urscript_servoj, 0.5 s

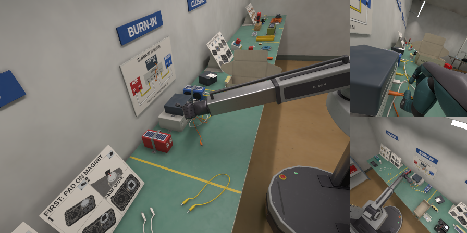R joints -7 76 275 -57 -91 136, 798 -99 88, 28 -42 -87, -45 -85 27, 3, tips 16 31 104, 18 64 105, 7 35 80, -8 30 73, -18 31 64. Torso joints 702. Base. Camera 565 873 785, 29 -76 -58, -96 -25 -15
servoj([-0.1140, 1.3343, 0.275, -0.9892, -1.5842, 2.3820])
rq_move(246)
set_thumb([0.016, 0.031, 0.104])
set_index([0.018, 0.064, 0.105])
set_middle([0.007, 0.035, 0.080])
set_ring([-0.008, 0.030, 0.073])
set_little([-0.018, 0.031, 0.064])
set_torso([0.702])
set_base([0.000, 0.000, 0.0000])

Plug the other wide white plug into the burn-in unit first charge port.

servoj([-0.1150, 1.3396, 0.275, -0.9899, -1.5896, 2.3786])
rq_move(244)
set_thumb([0.017, 0.031, 0.104])
set_index([0.019, 0.064, 0.105])
set_middle([0.006, 0.036, 0.086])
set_ring([-0.008, 0.031, 0.078])
set_little([-0.018, 0.032, 0.071])
set_base([0.000, 0.000, 0.0001])
